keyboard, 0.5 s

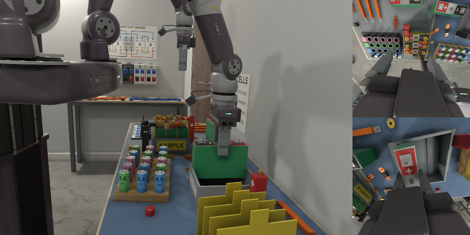R 130 230 669, 0 100 0, 10 0 -99, 39. L 27 20 1038, 0 100 0, -6 0 -100, 94. Base. Camera 349, 1 21 98, 100 -3 0

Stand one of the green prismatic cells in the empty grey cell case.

R> f29 s1 x10
